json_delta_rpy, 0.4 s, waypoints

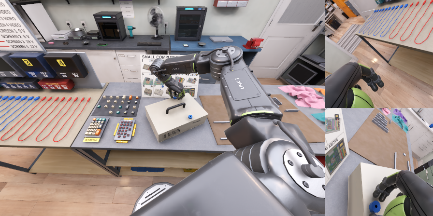R 500 -346 113, 0 0 -100, -59 -81 0, 28, tips 15 25 124, 24 68 125, 6 68 125, -10 40 66, -21 39 60. L 345 469 219, 0 0 -100, -82 -57 0, 39, tips 15 -20 124, 23 -74 126, 6 -74 125, -10 -40 66, -21 -39 60. Base. Head -28 48. Camera 92 -36 571, 59 -31 -74, -47 -88 0

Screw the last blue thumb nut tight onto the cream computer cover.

{"right": {"position": {"x": 0.4, "y": -0.2, "z": -0.1}, "rotation": {"roll": -0.1, "pitch": 0.0, "yaw": -0.1}, "grip": 0.18, "thumb": {"thumb_x": 0.0, "thumb_y": 5.0, "thumb_z": 0.0}, "index": {"index_x": 0.0, "index_y": -5.0, "index_z": 0.0}, "middle": {"middle_x": 0.0, "middle_y": -5.0, "middle_z": 0.0}, "ring": {"ring_x": 0.0, "ring_y": -0.3, "ring_z": 0.1}, "little": {"little_x": 0.1, "little_y": -0.2, "little_z": 0.2}}, "left": {"position": {"x": 0.3, "y": -0.1, "z": -0.1}, "thumb": {"thumb_x": 0.1, "thumb_y": 0.2, "thumb_z": 0.0}, "middle": {"middle_x": 0.0, "middle_y": 0.1, "middle_z": 0.0}, "ring": {"ring_x": -0.1, "ring_y": -0.8, "ring_z": -0.6}, "little": {"little_x": 0.4, "little_y": -0.1, "little_z": -0.5}}, "base": {"forward": 0.0, "left": -0.1, "turn_left": 0.0}}
